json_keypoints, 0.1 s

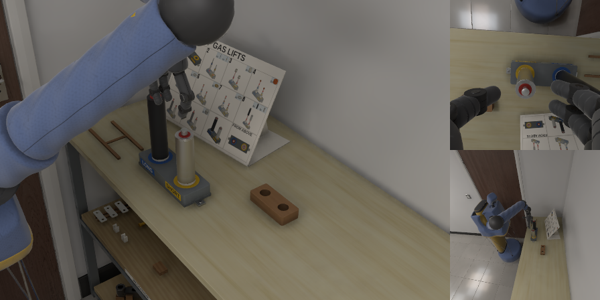R 579 -162 300, 0 0 -100, 5 100 0, 68, tips 0 -45 175, 15 45 176, -15 46 177. Base. Camera -178 -1323 1114, 51 64 -57, 78 -62 0
{"arm": {"points": [578.8, -162.3, 420.0, 576.8, -205.9, 299.8, 580.8, -117.7, 300.2], "thumb": [0.0, -45.4, 174.8], "index": [15.2, 45.1, 176.3], "middle": [-15.2, 45.7, 176.6]}, "base": [0.0, 0.0, 0.000]}

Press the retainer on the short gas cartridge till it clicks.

{"arm": {"points": [553.1, -161.7, 442.9, 550.1, -205.3, 322.8, 554.3, -117.3, 323.1], "thumb": [0.0, -45.4, 174.4], "index": [15.2, 45.1, 176.6], "middle": [-15.2, 45.9, 176.9]}}
